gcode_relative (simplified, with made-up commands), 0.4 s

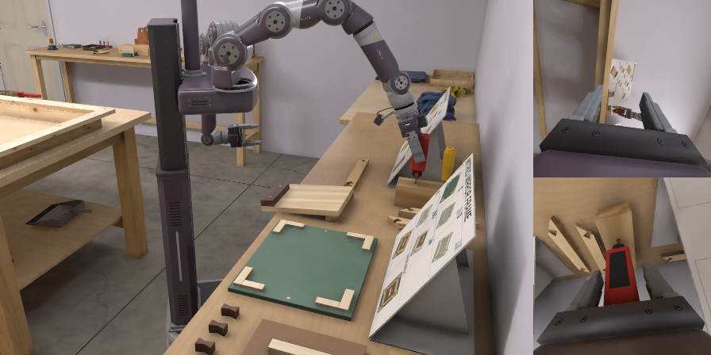R 592 -382 167, 36 -20 -91, 50 87 0, 70. L 202 359 7, 93 -35 13, -12 4 99, 66. Base. Camera -57 -1624 659, 14 91 -39, 99 -15 0

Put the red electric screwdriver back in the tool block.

T1 G91 G1 X-1.5 Y0.7 Z18.9
